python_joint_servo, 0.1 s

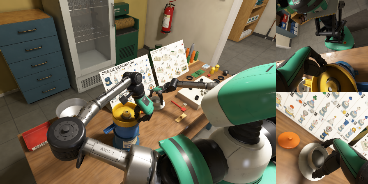R joints 90 23 -105 60 74 -35 29, 697 -94 770, -1 0 -100, 94 34 -1, 96, tips 15 -9 124, 24 102 125, 7 102 125, -10 40 66, -22 39 59. L joints 117 60 -99 118 121 -85 -79, 397 172 981, 21 17 -96, 67 69 27, 2, tips 14 -35 125, 23 -50 126, 6 -54 125, -10 -43 56, -22 -42 51. Torso joints 219. Camera -80 401 1586, 70 -31 -64, -36 -93 6
right.servo_j([1.567, 0.400, -1.833, 1.041, 1.286, -0.613, 0.512])
right.gripper.move(0.096)
right.move_thumb(0.015, -0.009, 0.124)
right.move_index(0.024, 0.102, 0.125)
right.move_middle(0.007, 0.102, 0.125)
right.move_ring(-0.010, 0.040, 0.066)
right.move_little(-0.022, 0.039, 0.059)
left.servo_j([2.049, 1.048, -1.735, 2.054, 2.113, -1.482, -1.372])
left.gripper.move(0.002)
left.move_thumb(0.014, -0.035, 0.125)
left.move_index(0.023, -0.050, 0.126)
left.move_middle(0.006, -0.054, 0.125)
left.move_ring(-0.010, -0.043, 0.056)
left.move_little(-0.022, -0.042, 0.051)
torso.move(0.219)

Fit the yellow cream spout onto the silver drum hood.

right.servo_j([1.558, 0.397, -1.834, 1.035, 1.276, -0.603, 0.517])
right.gripper.move(0.095)
right.move_middle(0.006, 0.103, 0.125)
right.move_little(-0.021, 0.040, 0.058)
left.servo_j([2.057, 1.046, -1.727, 2.053, 2.122, -1.491, -1.366])
left.gripper.move(0.011)
left.move_thumb(0.015, -0.031, 0.124)
left.move_index(0.024, -0.061, 0.127)
left.move_middle(0.006, -0.060, 0.125)
left.move_ring(-0.010, -0.042, 0.057)
left.move_little(-0.021, -0.041, 0.052)
